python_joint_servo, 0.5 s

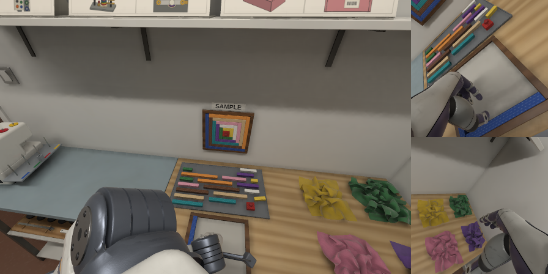R joints 105 10 -74 81 -113 97 -114, 595 34 522, 0 0 -100, 100 0 0, 96, tips 15 -12 123, 21 106 124, 4 106 125, -13 107 122, -28 104 102. L joints -37 17 -8 139 -15 -90 67, 244 264 62, -13 -15 -98, -63 -75 20, 13, tips 15 -27 124, 15 -67 125, 7 -43 74, -10 -40 66, -21 -39 60. Torso joints 791. Base. Camera 95 74 738, 42 70 -58, 86 -52 0
right.servo_j([1.831, 0.174, -1.295, 1.413, -1.981, 1.701, -1.982])
right.gripper.move(0.096)
right.move_thumb(0.015, -0.012, 0.123)
right.move_index(0.021, 0.106, 0.124)
right.move_middle(0.004, 0.106, 0.125)
right.move_ring(-0.013, 0.107, 0.122)
right.move_little(-0.028, 0.104, 0.102)
left.servo_j([-0.650, 0.305, -0.146, 2.434, -0.265, -1.569, 1.173])
left.gripper.move(0.013)
left.move_thumb(0.015, -0.027, 0.124)
left.move_index(0.015, -0.067, 0.125)
left.move_middle(0.007, -0.043, 0.074)
left.move_ring(-0.010, -0.040, 0.066)
left.move_little(-0.021, -0.039, 0.060)
torso.move(0.791)
base.move(0.000, 0.000, 0.000)

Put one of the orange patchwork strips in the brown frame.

left.servo_j([-0.606, 0.464, 0.137, 2.316, 0.002, -1.457, 1.099])
left.move_index(0.015, -0.066, 0.125)
left.move_little(-0.022, -0.040, 0.059)
